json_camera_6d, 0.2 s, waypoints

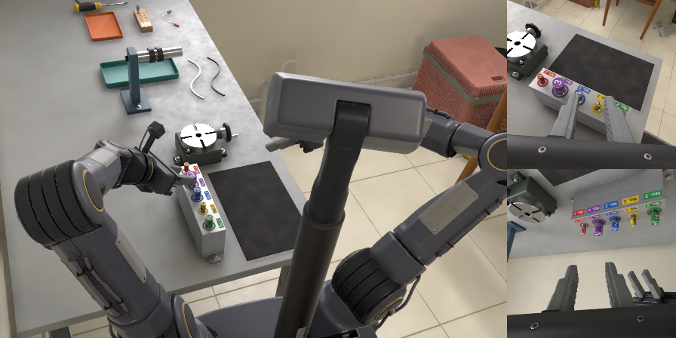R 43 -67 1287, -82 31 48, -5 80 -60, 31. L -158 14 1233, 50 12 86, 69 56 -47, 28. Camera 1120, 9 -71 -70
{"right": {"position": [0.043, -0.067, 1.287], "rotation": [0.566, 0.520, 0.640, -0.052, 0.797, -0.602], "gripper": 0.031}, "left": {"position": [-0.158, 0.014, 1.233], "rotation": [0.532, -0.824, -0.196, 0.686, 0.555, -0.470], "gripper": 0.028}}

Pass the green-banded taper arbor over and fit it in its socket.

{"right": {"position": [0.043, -0.066, 1.286], "rotation": [0.564, 0.520, 0.641, -0.052, 0.797, -0.601], "gripper": 0.031}, "left": {"position": [-0.164, 0.003, 1.230], "rotation": [0.533, -0.820, -0.209, 0.681, 0.562, -0.470], "gripper": 0.028}}
